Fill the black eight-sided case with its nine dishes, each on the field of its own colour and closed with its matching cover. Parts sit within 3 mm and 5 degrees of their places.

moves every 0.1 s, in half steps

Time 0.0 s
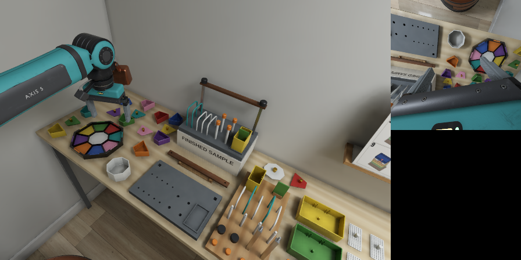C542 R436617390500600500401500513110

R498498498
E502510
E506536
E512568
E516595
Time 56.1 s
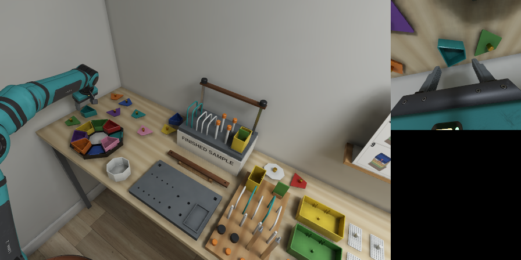C542 R364673478463590523448500415074

hold
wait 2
R501510497
R499522498
R499534498
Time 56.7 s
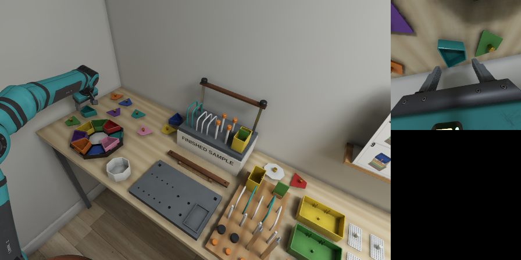C542 R364675478463590523448500415074

R499538498
R501534497
R501528497
R502516499500502500500
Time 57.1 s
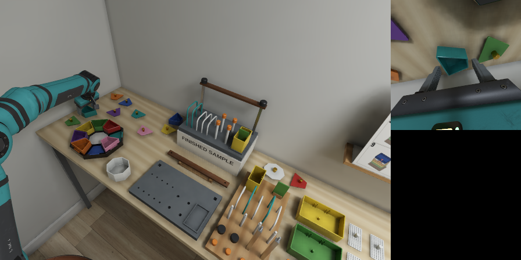C542 R363681478463590523448500415074

R502508499
R501502497
hold
R501498497500500500460
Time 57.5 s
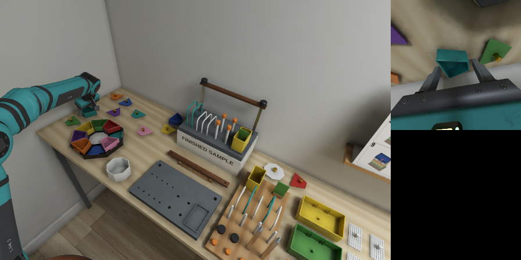C542 R363683478463590523447500415074

R501496497500500500460
R501496497500500500460
R499496498500500500490
R500498500500500500490
R500498500500500500490
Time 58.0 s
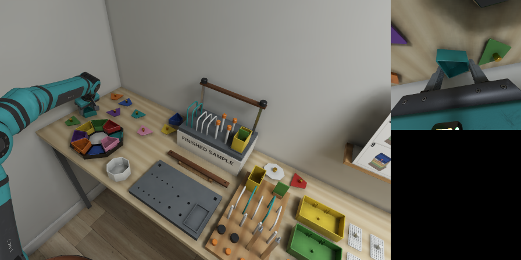C542 R363683478463590523447500415058

hold
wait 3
R506486491500502500500
R515470483500506500500
R542438462500518500500
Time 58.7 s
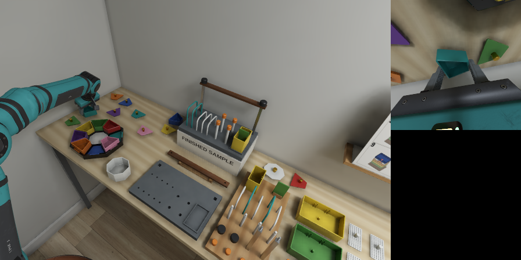C542 R365680476463590524445500416058

R568414440502530499500
R594412417502544499500
R611426401502552499500
R621456393500556500500
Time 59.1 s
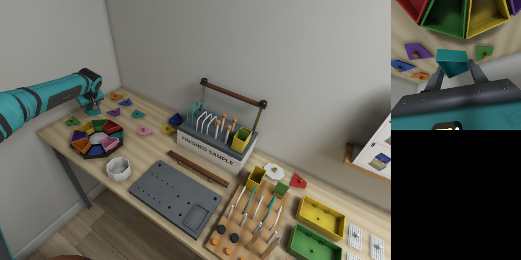C542 R381667463471590533426500433058

R625478390500556500500
R625492391498556499500
R623498391498556499500
R615500398498554499500
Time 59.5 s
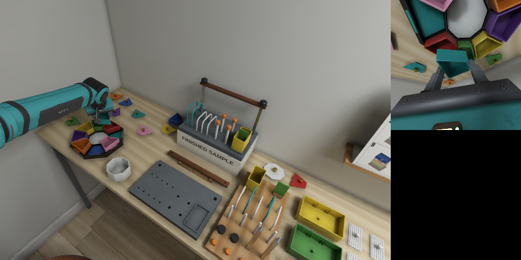C542 R402665444482590540408499460058

R601502409499546497500
R572510436499534497500
R544516459499520497500
R520514480
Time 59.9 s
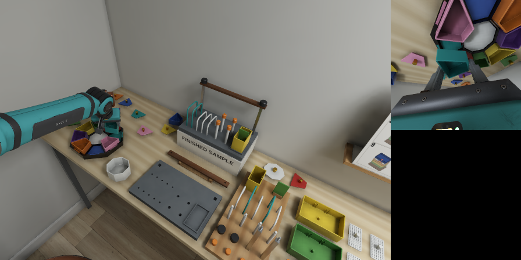C542 R414667434491590542402500478058

R508508492500504500500
hold
hold
hold
R498506498
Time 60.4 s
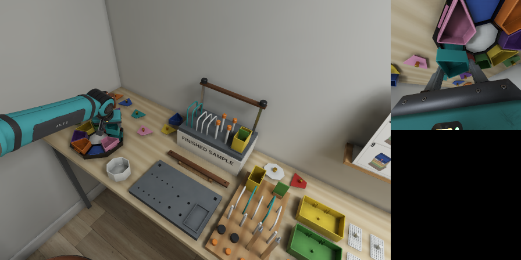C542 R414668433491590543402500480058

R498516498
R498526498498500498500
R500530500
R500532500
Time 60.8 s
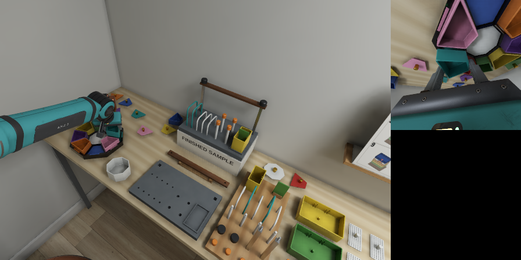C542 R414672433492590542402500480058

R500530498
R498526498
R498522498
R498518498
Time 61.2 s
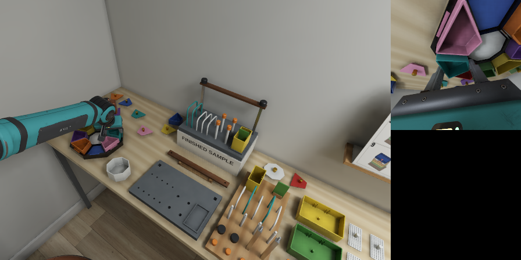C542 R414677433492590542402501480058

R500514498
R500508498
hold
R498500500
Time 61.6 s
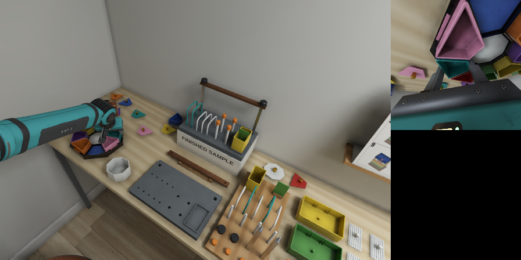C542 R414679433492590542402500480058

R498500500500500500500
hold
hold
R498500500500500500513
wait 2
R500498498
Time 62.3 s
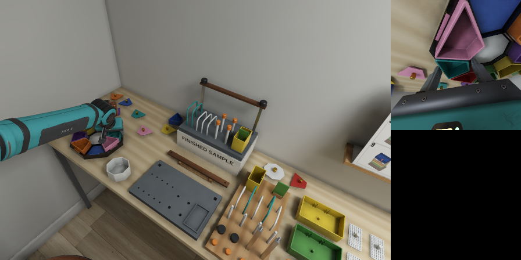C542 R414680434491590542402500480071

R500494498
R500486498502504500500
R502472500502510500500
R515450507506526501500
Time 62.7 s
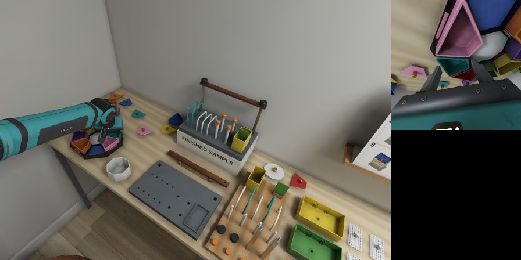C542 R415677434493590543401500483071

R534434516508542500500
R568442532510558499500
R600460550512568499500
R629480563514574498500
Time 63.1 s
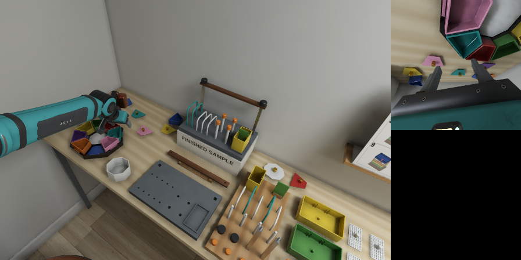C542 R427668440508587548401500517071

R641490571516574496503
R646494571513566495500
R646496572511554494500
R646496574506534495500
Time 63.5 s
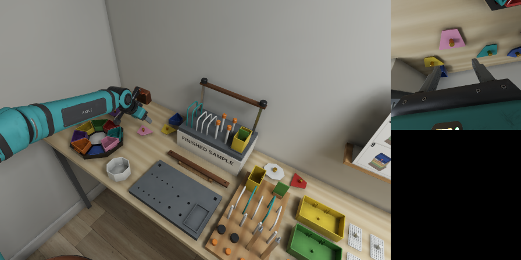C542 R451668452527584547414499551074

R644498573504518495500
R642498572
R640500571
R628506566
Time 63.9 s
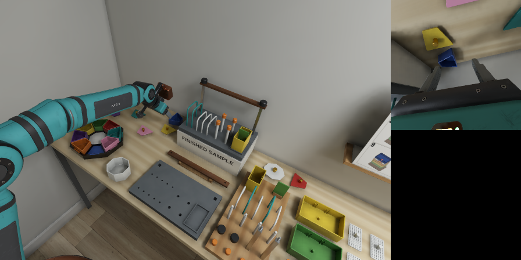C542 R476668465531583547417500555074

R611516558
R577522540
R545524525
R521516510
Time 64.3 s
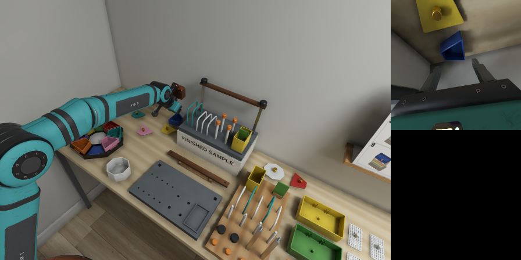C542 R489672472531583547417500555074

hold
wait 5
R497496499
hold
hold
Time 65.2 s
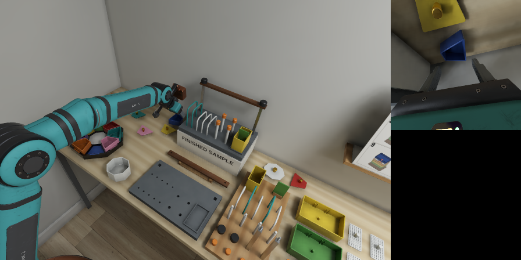C542 R489673472531583547417500555074

R496508498
R495520496
R496534498
R496538498
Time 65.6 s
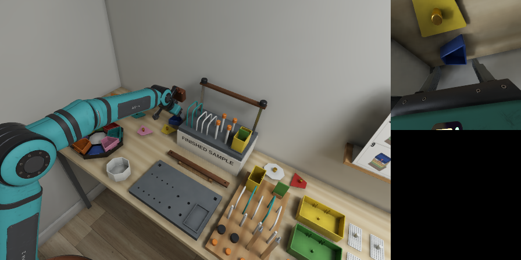C542 R489677472531583547417500555074

R499534498
R499526498
R498516497
hold
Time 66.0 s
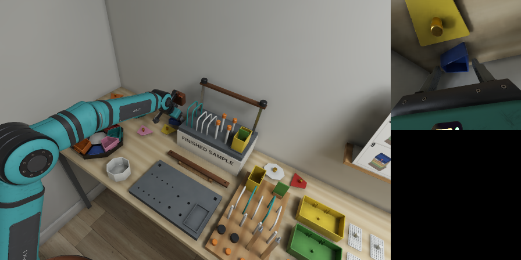C542 R489682472531583547417500555074

hold
R499498498
R499498498500500500460
R499498498500500500460
R497496499500500500460
hold
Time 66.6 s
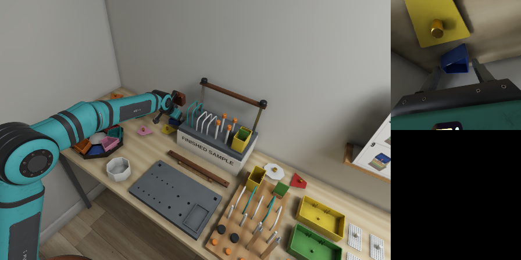C542 R489682472531583547417500555074

hold
hold
R499496498500500500460
R499496498500500500490
R499496498500500500490
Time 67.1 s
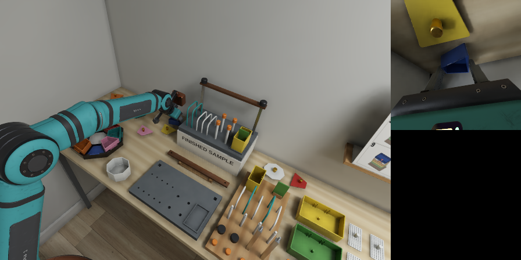C542 R489682472531583547417500555058

R499496498500500500490
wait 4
R491486494500496500500
R479470487500488500500
R452438471500466500500
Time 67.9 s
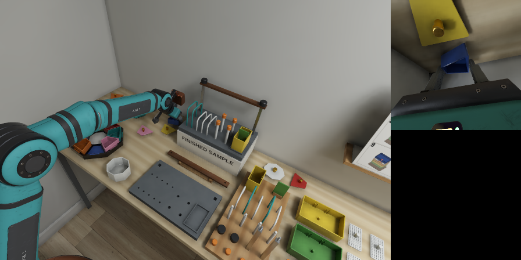C542 R487680471529583548415500552058

R422414455500446500500
R398412441500428500500
R383426430500416500500
R372452425500408500500
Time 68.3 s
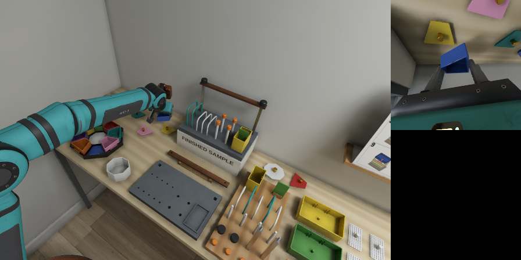C542 R471667461508583555401501513058

R363474417500402502500
R359488412500398502500
R357494408500396502500
R356496404499394504500
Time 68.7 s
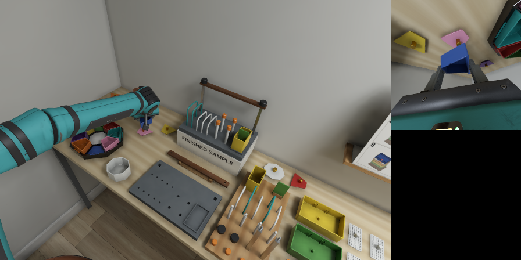C542 R447665447477583550410501456058

R357498401498394504500
R359498400498394503500
R361498398499394502500
R363498397499394501500
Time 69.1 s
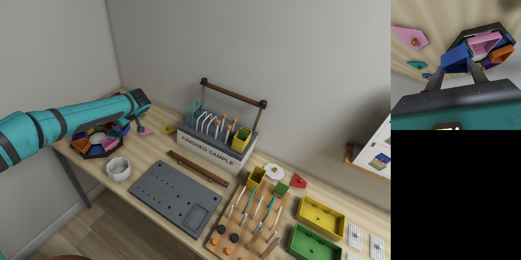C542 R424665430452583527453501412058

R365498394497396502500
R377498399496402502500
R391500409497412503500
R417506432498432502500
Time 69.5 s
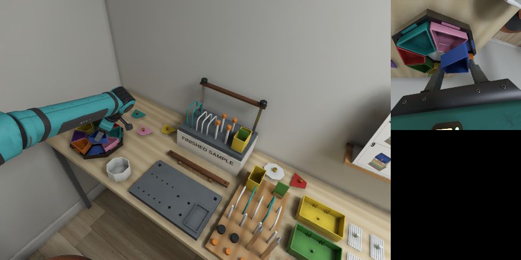C542 R404665414445583497506501400058

R446512456498454502500
R472514475
R488510490498490500500
hold
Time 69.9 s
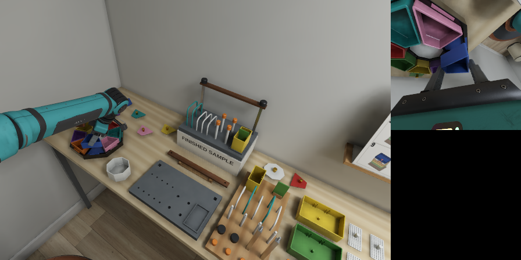C542 R399667410445583488521500402058

hold
R498498498
hold
hold
hold
R500498498
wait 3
R500506498
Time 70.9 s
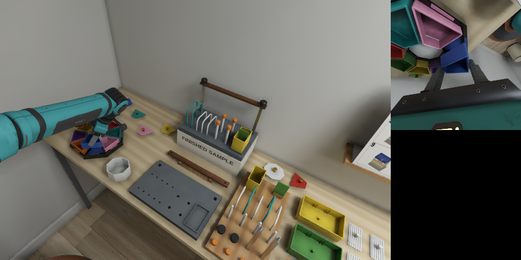C542 R399667410446583488521500402058

R500516498
R500526498500500502500
R500532498
R498534498
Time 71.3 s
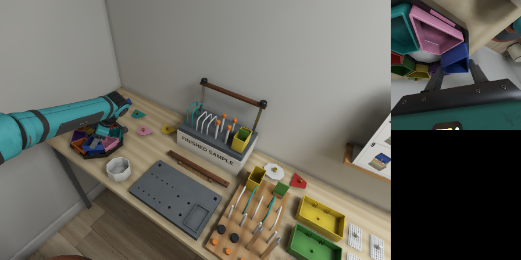C542 R399672410445583488521499402058

R498532498
R498526498
R498522498
R500516498
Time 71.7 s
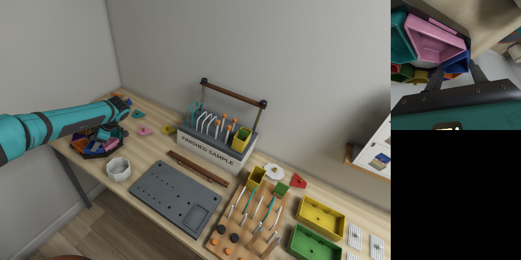C542 R399677410445583488521500402058

R500512498
R500508498
hold
R498502500
hold
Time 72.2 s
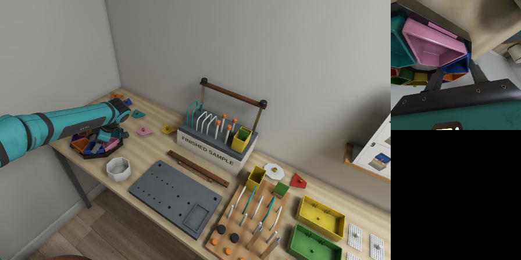C542 R399679410445583488521500402058

hold
R498500500500500500513
hold
R498500498
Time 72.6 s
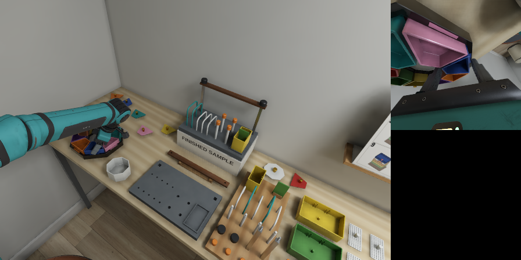C542 R399679410445583488521500402071

hold
R498490498
R498480498
R503460497500500498500
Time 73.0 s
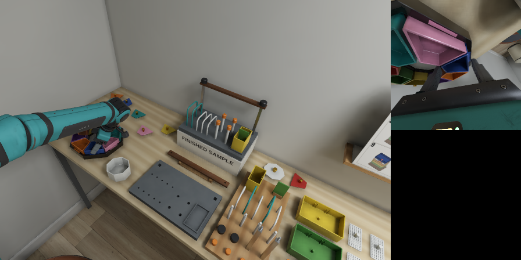C542 R399677410445583488521500402071

R510442490501498494500
R525442479503498486500
R543460462507496479500
R558480449508496471508
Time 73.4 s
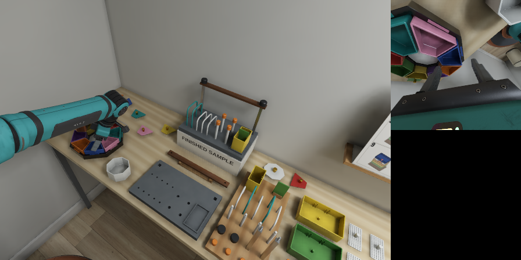C542 R404669406452587489522500403073

R570494442508494465500
R576500438509494461509
R579502437510494459500
R580502436510494459509
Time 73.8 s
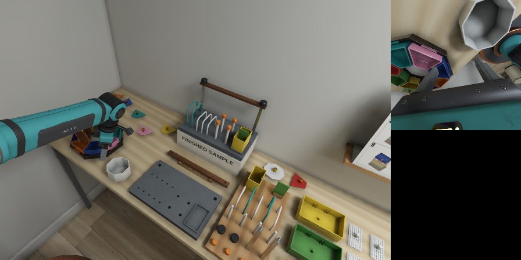C542 R417670396472596493526500403096

R581500436511492459500
R577500438510492461508
R570498443510494465500
R555498456508496471500
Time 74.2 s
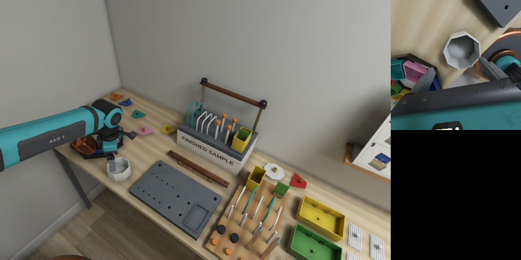C542 R430670386493600498529500404105

R537498469504498480500
R520500483502498488500
hold
hold
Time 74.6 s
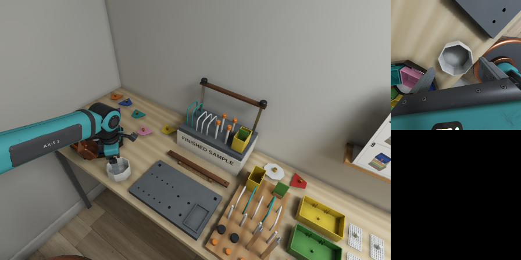C542 R433670383500600500530500405105

hold
R499508497
R499520497
R499532497
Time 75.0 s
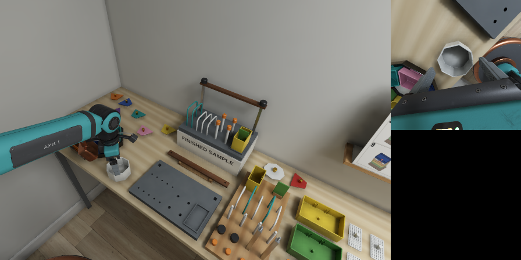C542 R433672383500600500530500405105

R499538497502500501500
R500534500
R500526500
R498516499
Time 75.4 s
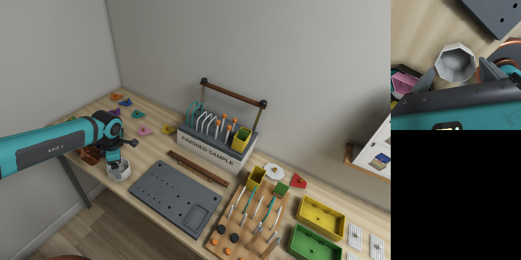C542 R433678383500600500530500405105

R499508497
hold
hold
R498498499500500500460
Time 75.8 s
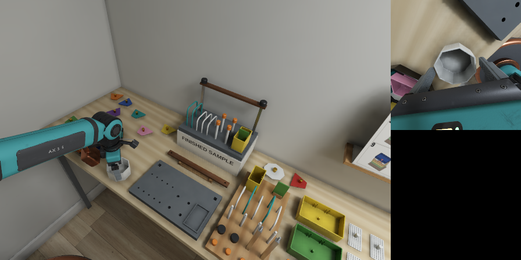C542 R433679383500600500530500405104

R498498499500500500460
R498498499500500500460
R501498498500500500490
R501498498500500500490
R501498498500500500490
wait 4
R494488505
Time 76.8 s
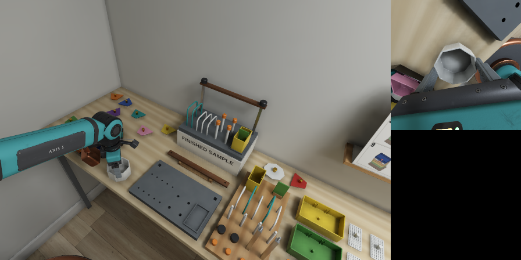C542 R434679383500600500530500405088

R486472512
R468440536500502500500
R448412559500504500500
R429394585500506500500
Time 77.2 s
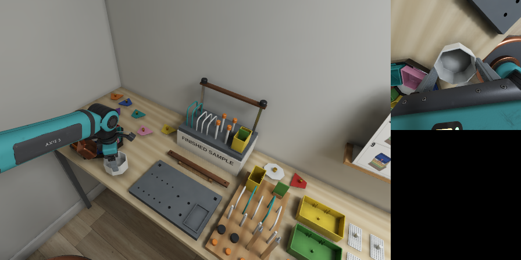C542 R429671388500600500529500404088

R417394600500506500500
R409418609502506501500
R406446610502508501500
R405476611502508501500
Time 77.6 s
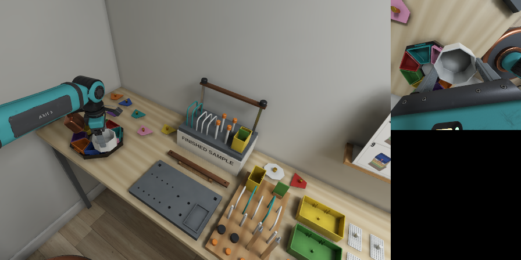C542 R415656406500600500526500403088

R405496609502508501500
R413522602501506502500
R423542589
R447546564502504502500
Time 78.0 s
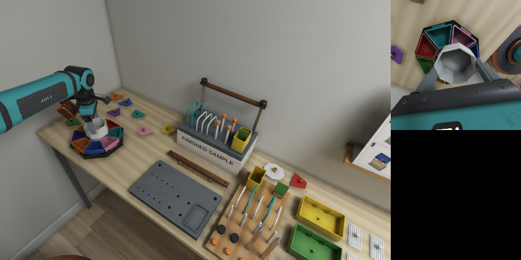C542 R400659423500600500522500402088

R467536538
R484520517
hold
hold
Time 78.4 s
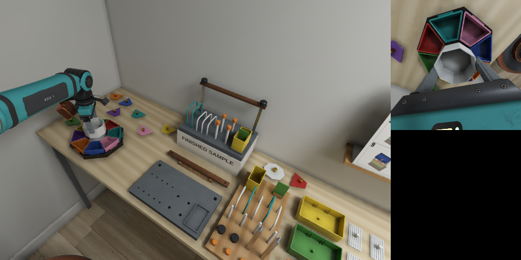C542 R396664429500600501520501402088

hold
hold
R500508498
R500518498500498498500
R500528498
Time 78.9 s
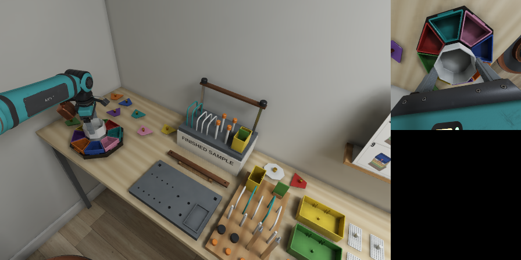C542 R396665429500600501521501402088

R500530500
R500532498
R500532498
R500526498
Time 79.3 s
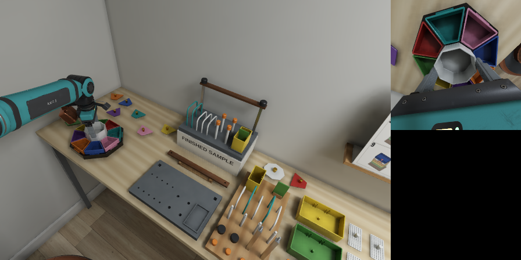C542 R396671429500600501521501402088

R500522498
R500516498
R500512498
R498508498
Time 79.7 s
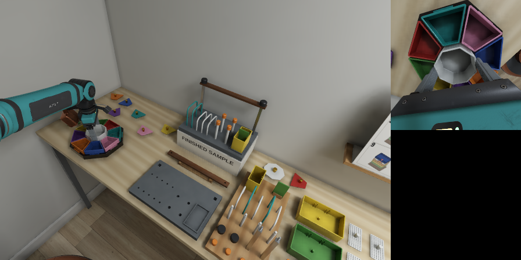C542 R396675429500600501521501402088

R498504498
hold
hold
R498502498500500500513
hold
